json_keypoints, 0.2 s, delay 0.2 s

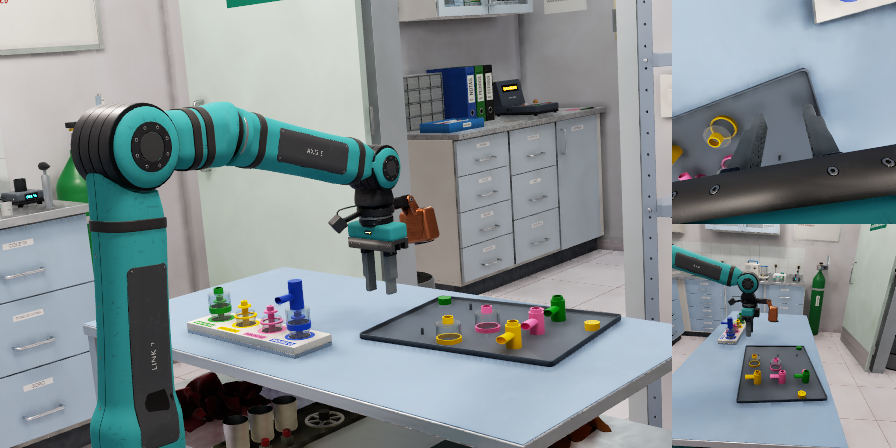R 637 -4 104, 0 0 -100, 9 100 1, 40. Camera -708 -1081 530, 74 65 -17, 64 -76 -8
{"arm": {"points": [637.1, -4.4, 223.8, 634.5, -33.9, 103.6, 640.1, 26.3, 103.9]}}

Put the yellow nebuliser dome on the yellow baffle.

{"arm": {"points": [664.6, -112.2, 207.1, 662.1, -142.8, 87.2, 667.7, -82.5, 87.0]}}
